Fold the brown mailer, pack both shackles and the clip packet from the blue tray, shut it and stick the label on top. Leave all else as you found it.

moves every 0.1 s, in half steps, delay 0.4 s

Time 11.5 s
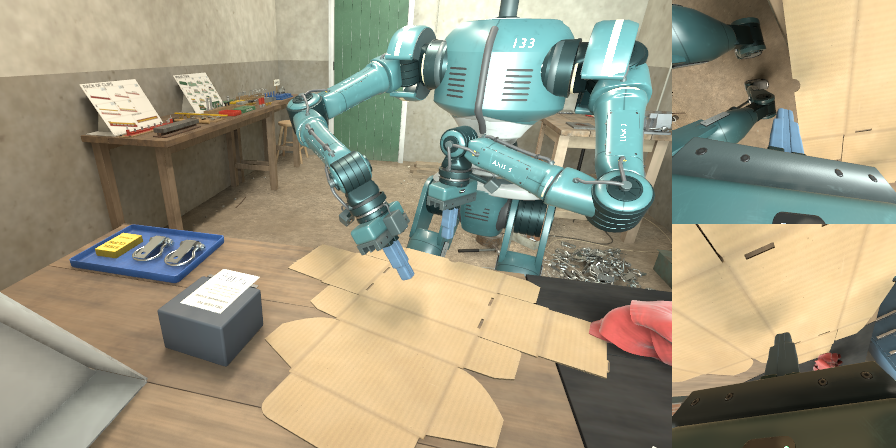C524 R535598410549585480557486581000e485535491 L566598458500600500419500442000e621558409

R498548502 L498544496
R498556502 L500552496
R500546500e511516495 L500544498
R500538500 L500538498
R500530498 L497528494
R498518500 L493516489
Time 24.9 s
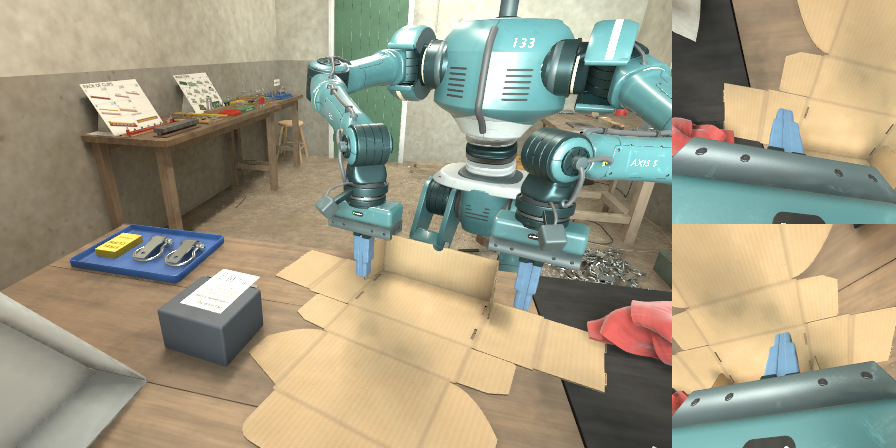C524 R512592396500600501416500554000e501518467 L568586367500600499415500553000e639534391

R500502500 L500532496
L500512498
L500504500
hold
hold
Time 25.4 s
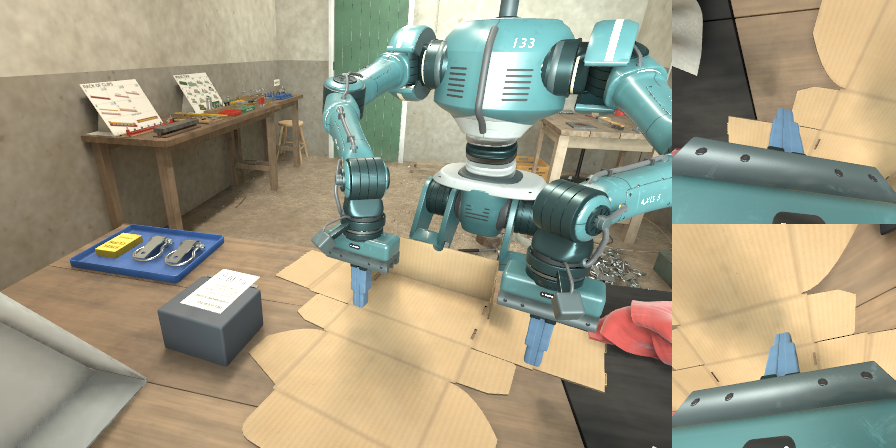C524 R511600393500600500416500554000e505524465 L568598357500600500415500553000e634537393

R507520505500498500500 L507520507e508502499
R513538506 L512540513500498500500
R511546505 L509548511
R504542500 L503542506
R500538500 L498536502
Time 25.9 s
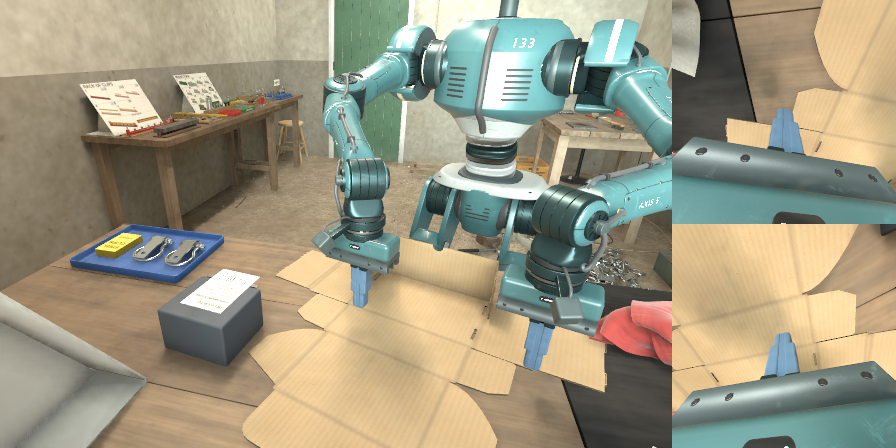C524 R512602394500600500415500553000e505524465 L568600358500600499415500553000e635537393

R500532500 L498528500
R500518500 L500516500
hold
R500516500
hold
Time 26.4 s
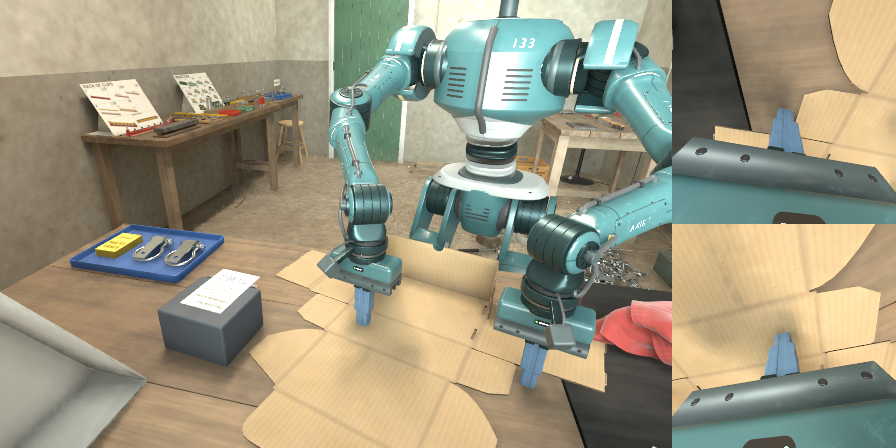C524 R513611394500600500415500553000e509530464 L569610359500600500415500552000e634541394

hold
L496502500
L492500503
L485500506
L483500508
L487494506
L492484503
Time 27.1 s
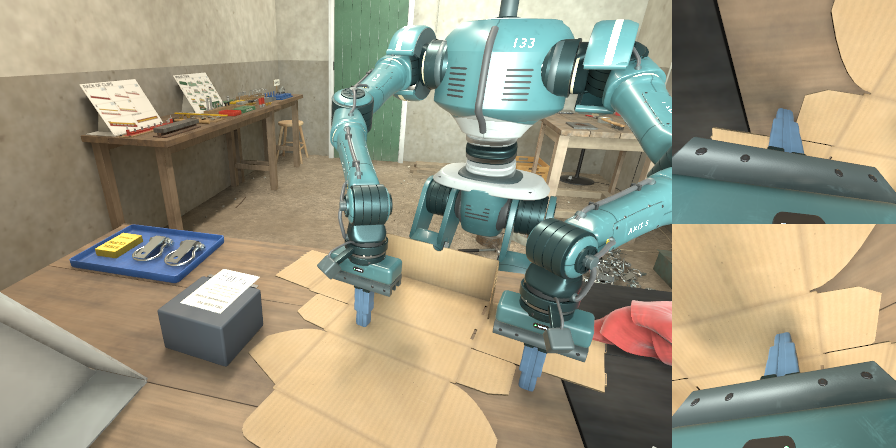C524 R513611394500600500415500553000e510530464 L569610360500600500415500552000e634541395

L490476503
L489472505502500504500
L483468510510500513500
L475466513515502522500
L470468518518502528500
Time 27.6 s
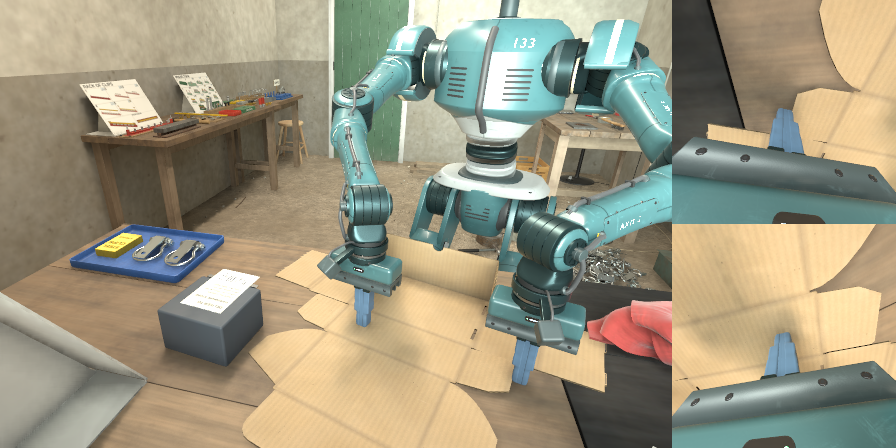C524 R513611394500600500415500553000e510530464 L567607361501600499415501552000e633541394

L464472521518502530500
L459480523518500530500
L455488526518500528500
L449500531517502526500
L446514533515502522500
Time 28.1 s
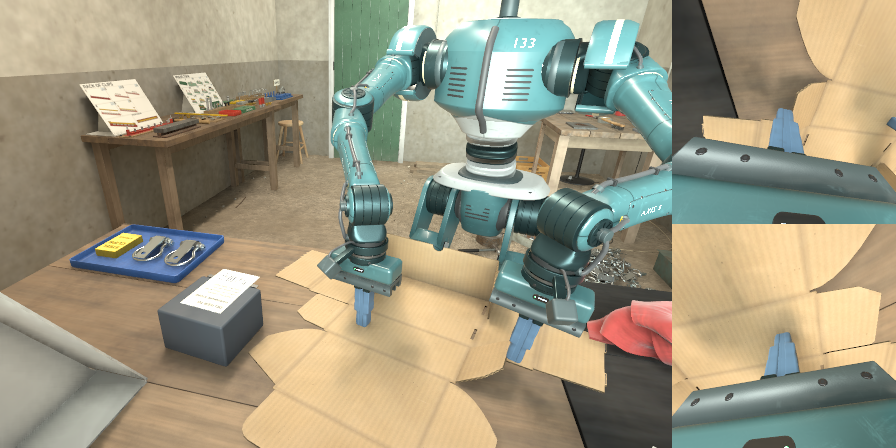C524 R513611394500600500415500553000e510530464 L563598363483598510416481551000e637540394

L446532533510500513500e475520511
L447532529e467512508
L453532526
L457538524
L457540526
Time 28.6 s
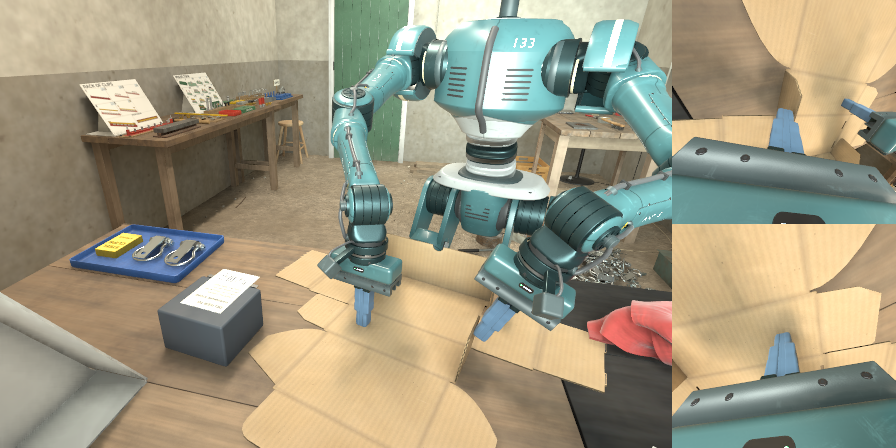C524 R513611394500600500415500553000e509530464 L551597371465591522423458548000e635544396

L457534524500500500514
L466518518
L477504511500500500528
L485496508
L487498506
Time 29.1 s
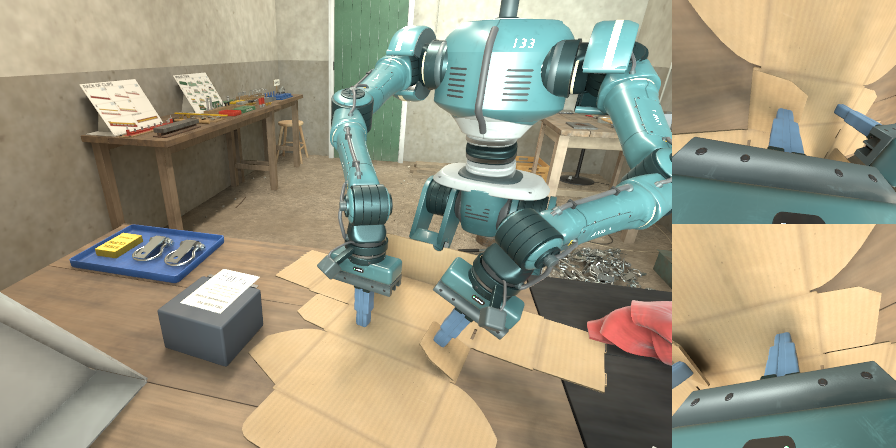C524 R513611394500600500415500553000e509530464 L539606378464591522423458547000e626547399

hold
L496502500
hold
hold
L515482488498500496500
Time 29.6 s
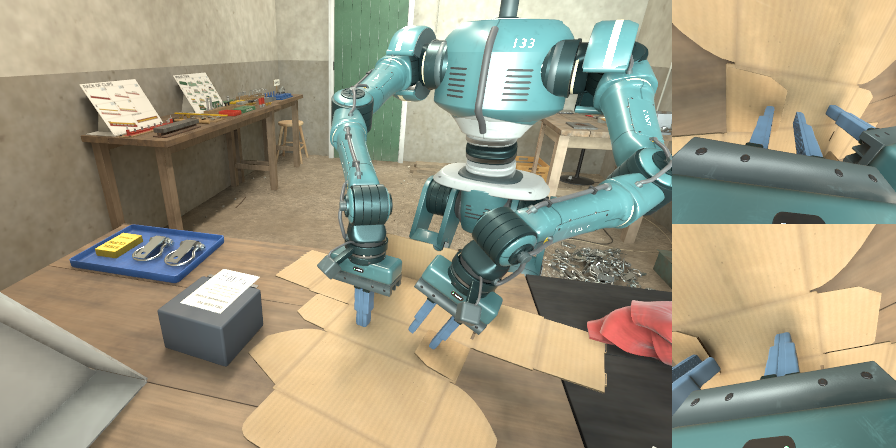C524 R513611394500600500415500553000e509530464 L536605380465591522422458547028e622547400

L533466476495500489500
L548468466491502473500
R500510500 L550486465491502457500
R496480502e482478502 L546504466494504448500
R489448507 L541518471500504450500
R460438521 L532528480499502464500
R435456540 L521534489494500481500
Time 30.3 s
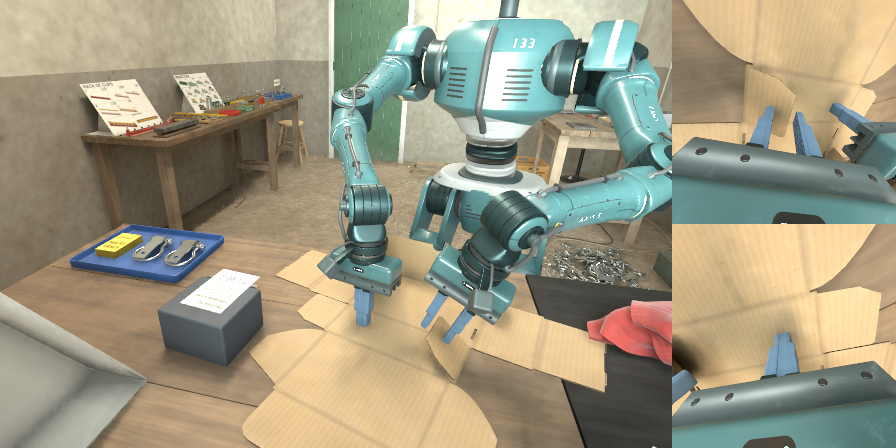C524 R513611394500600500415500553000e509530464 L543600376477596518418471550028e622541397

R412478553 L509544495487502496500
R408492558 L502544498486502504500
R410498556e446488555 L500528500
R420500550e458488548
R444500533 L502512500
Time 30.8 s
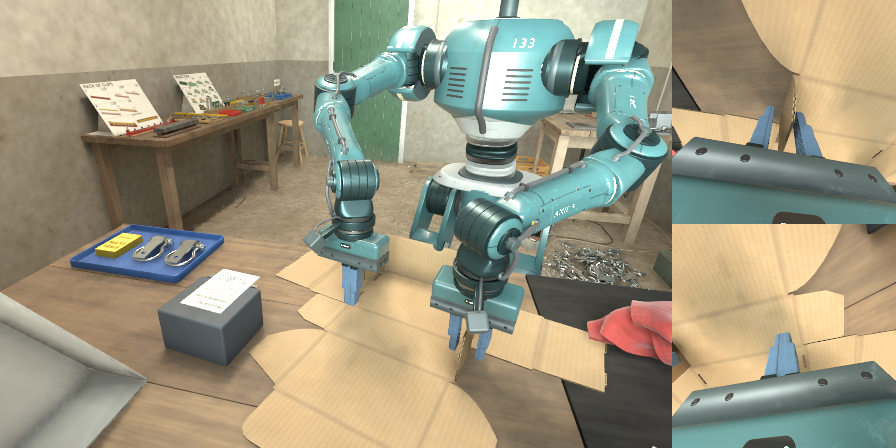C524 R503601400500600500415500553000e495522473 L551606370508599514415500552028e611538400

R472502516
R492502503
hold
hold
hold
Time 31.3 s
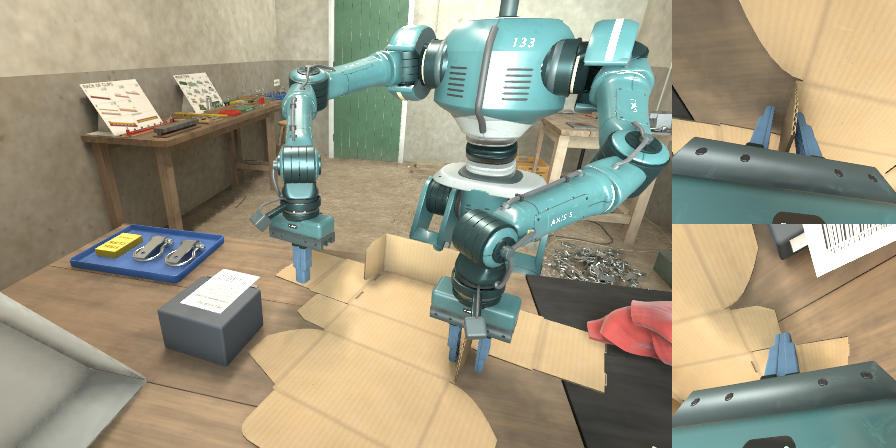C524 R485600412500600500415500553000e485521483 L551610370506599509415500553028e613540400

hold
hold
R498502498
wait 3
R500524500
R500544500
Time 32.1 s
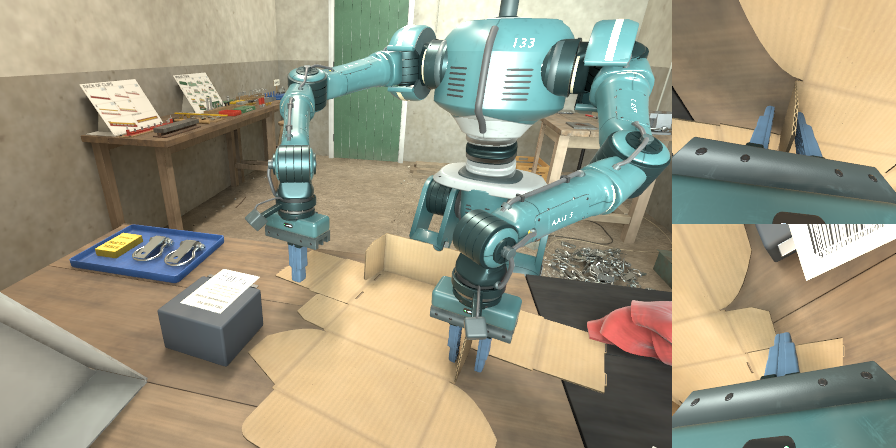C524 R484600412500600500415500553000e485521483 L551610370505599509415500553028e613540400

R500550500
R502542498
R501536496
R501530496
R500518498
hold
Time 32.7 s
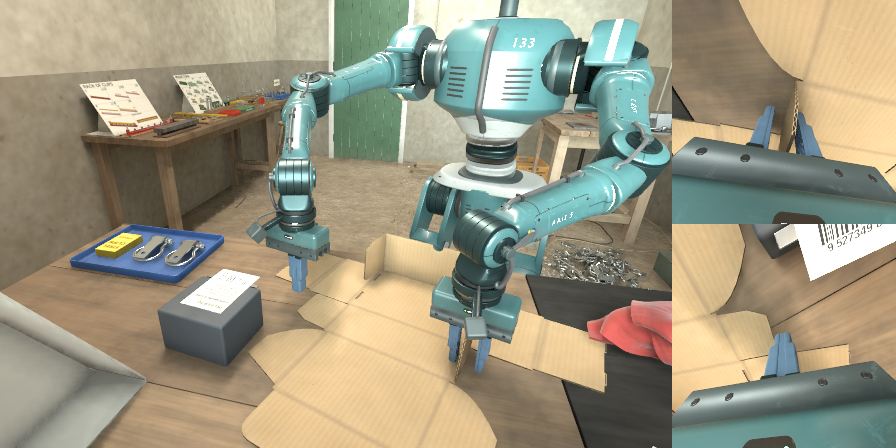C524 R484608413500600500415500553000e488526482 L551610370505599509415500553028e613540400

hold
R504506498
R507502495
R515502490
R519500488
R513494490
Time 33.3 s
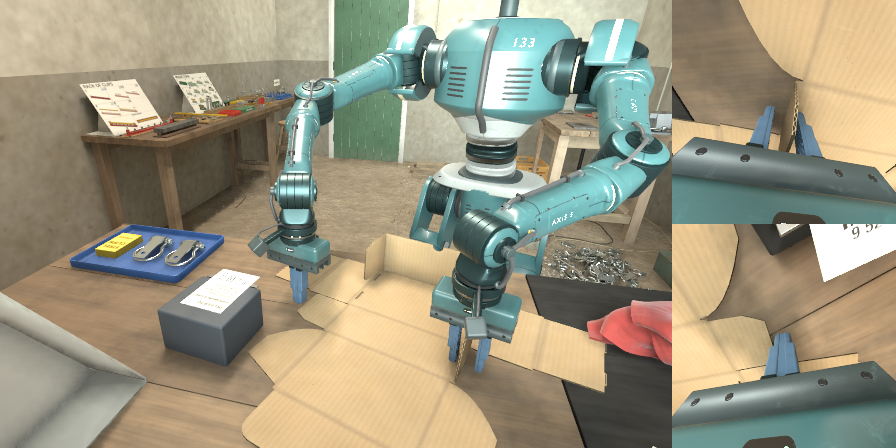C524 R484612412500600500415500553000e489528481 L551610370505599509415500553028e613540400

R509484493
R511476493
R513472492498500496500
R519466488492498487500e485480512
R524462483485498478500
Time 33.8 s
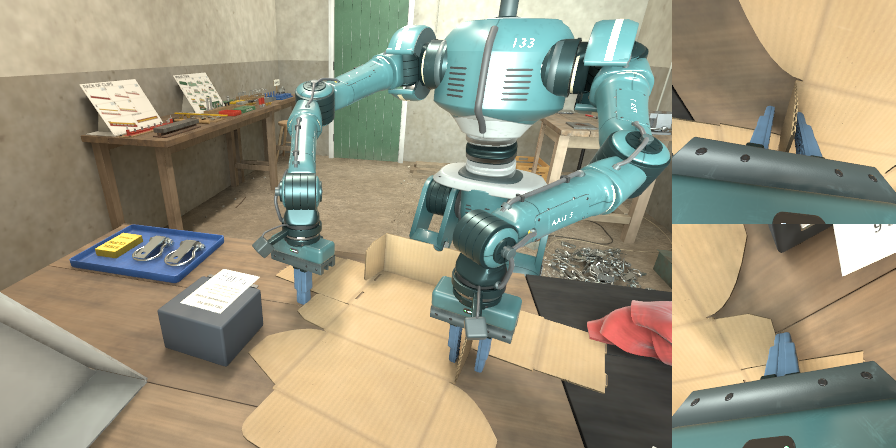C524 R486611411499600501415499553000e489527480 L551610370505599509415500553028e613540400

R530464480482498472500
R535470477480500470500
R539478475480500470500
R543486472482500470500
R547496470485498474500
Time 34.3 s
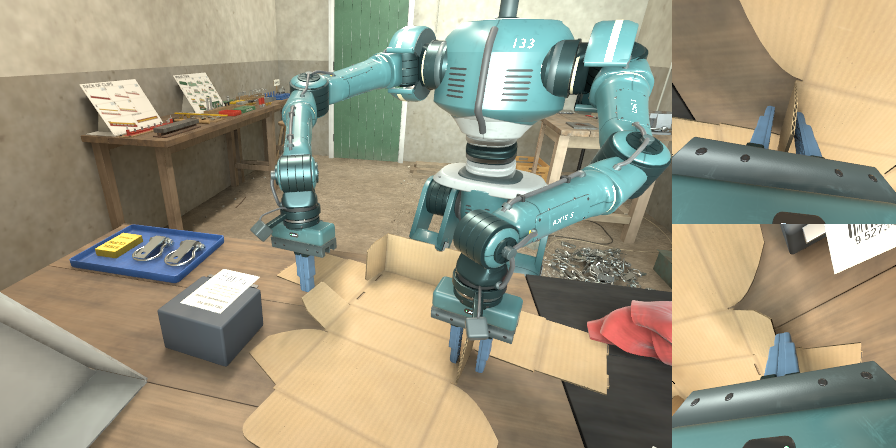C524 R489602409511599493416513552000e485524484 L551609370506599508415500553027e613540400

R546500468487500477500
R548512468492500487500
R549522470497500494500
R547534470e530514470
R541540473e532514470
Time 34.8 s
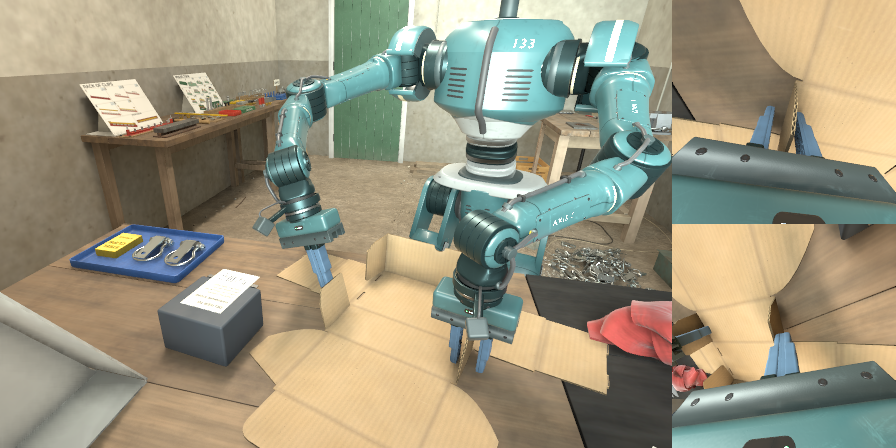C524 R500598402534592479422540548000e485528486 L551610370505599509415500553027e613540399

R541540473
R541534473500500500514
R533518478
R520504485500500500524
R513496490
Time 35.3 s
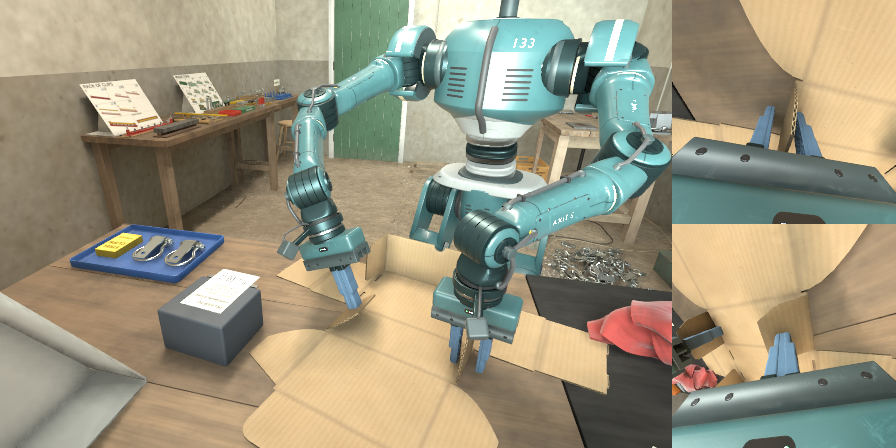C524 R512606395536591478423542548000e493533478 L551610370506599509415500553027e613540400

R511498493
R507500495
hold
hold
R500502498
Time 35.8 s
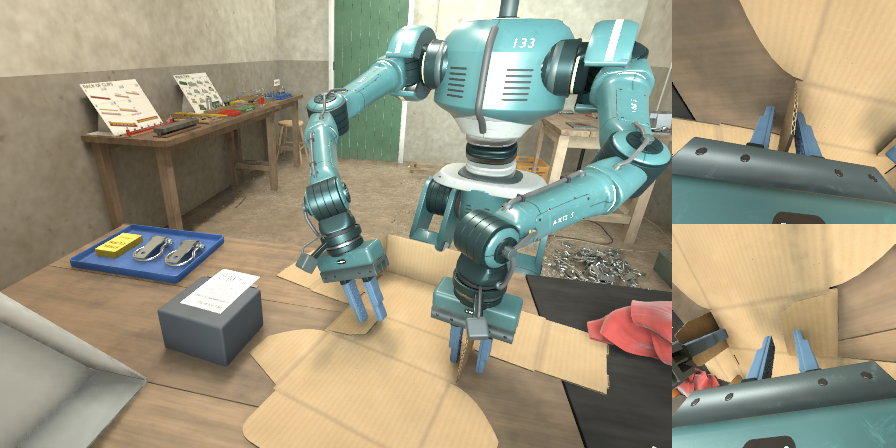C524 R517607392535591478423541548028e497534475 L551610370506599508415500553027e613540400

R496498500500500500500
R481478510505500507500
R465460525512500517500 L498508502
R456464538527498525500 L498490502509500493500
R460480547541496525500 L498470502519500488500
R468492552549496522500 L498462500515500492500
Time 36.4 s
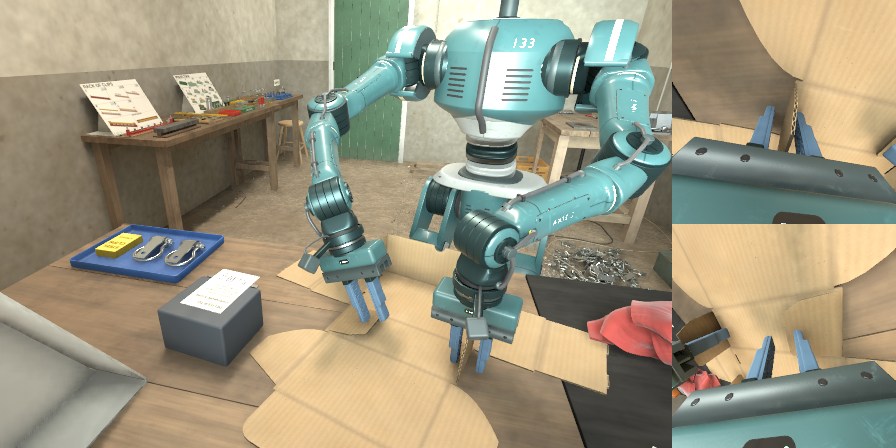C524 R518606392535591478423541548028e496532475 L551610370505599509415500553027e613540400

R476494551549496518500 L500468500
R486496536536496512500 L502482500
R494498517519498506500 L500492500
L498498500
hold
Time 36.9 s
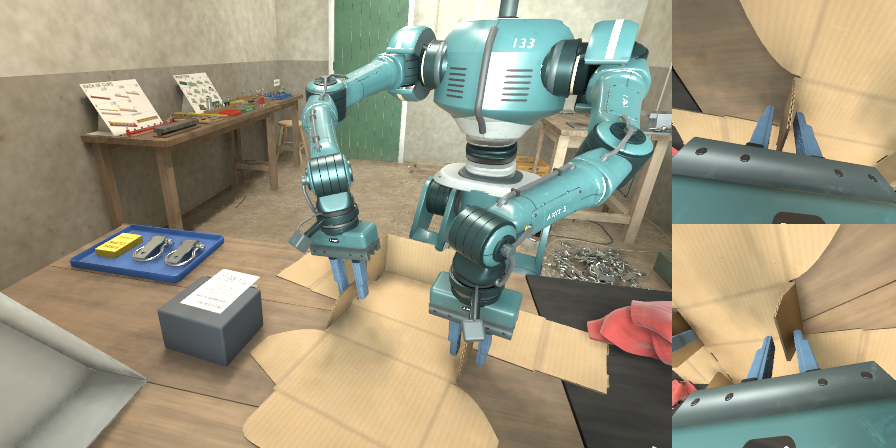C524 R508600403516598508416510553028e500524469 L551604370511598517415500553028e607536401

hold
R500500500
hold
hold
L500500502
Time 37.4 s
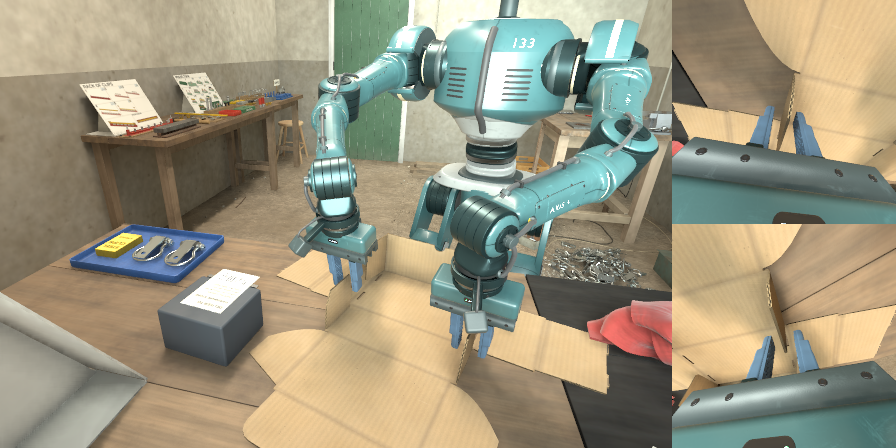C524 R507599406512597520415500553028e503524467 L551602370511598517415500553028e607535400

R498500502
hold
R500500500 L500502500
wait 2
L500500502500500500472
hold
R500500500
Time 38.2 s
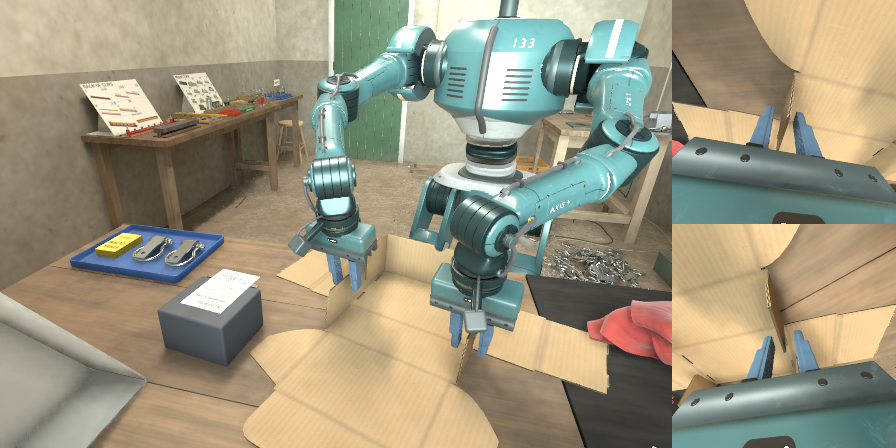C524 R507599406512597520415500553028e502524467 L551603370511598517415500553028e607536400

hold
hold
hold
L500496502489500505500e536502483
R498500500 L503492506477500513500
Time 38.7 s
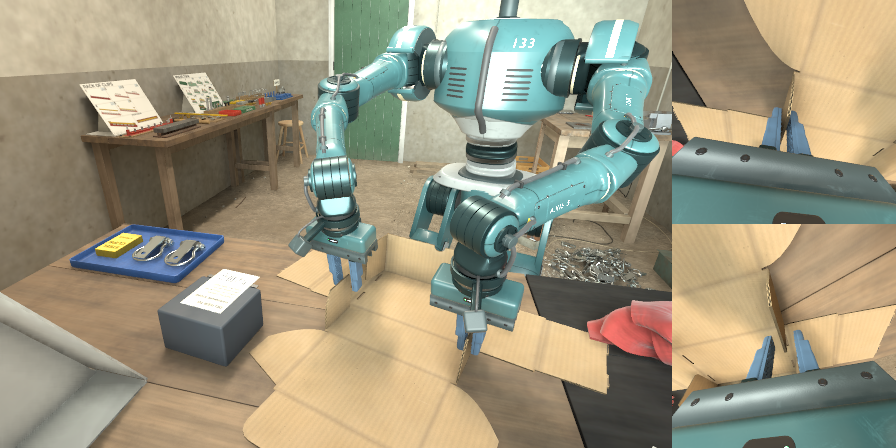C524 R507599406512597520415500553028e503524467 L551603370511598517415500553003e608536400

R496500502 L506490513468500520500
R494500503 L502490518463502525500
R488500503 L497490521457502528500
R482500504 L493490523455502528500
R479500507 L487492524455500530500
